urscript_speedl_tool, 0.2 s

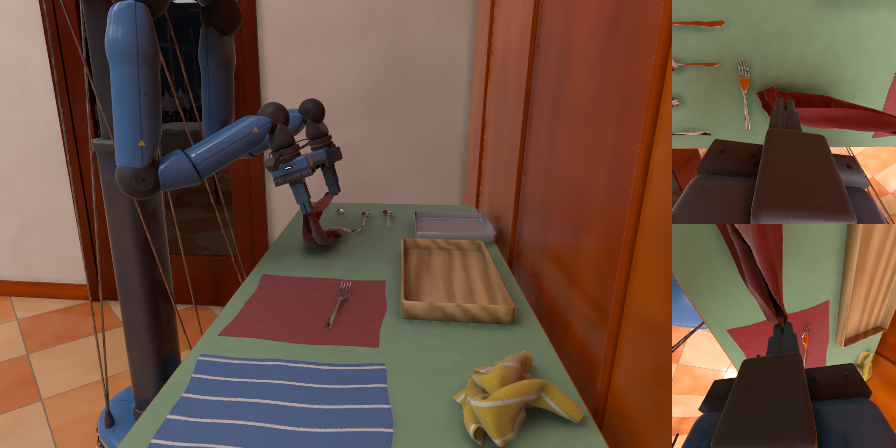R -74 304 1143, 32 95 -4, 94 -32 -12, 2. L -7 309 1362, 27 96 -4, -32 5 -94, 2. Base. Camera 468, 0 29 96, 100 1 0

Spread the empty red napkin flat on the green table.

speedl(in_tool([0.016, 0.141, -0.068, -0.27, -0.03, -0.01]), a=5) # right
rq_move(249) # right
speedl(in_tool([0.086, -0.071, -0.103, 0.05, 0.34, 0.01]), a=5) # left
rq_move(251) # left
set_base([0.000, 0.000, 0.00])
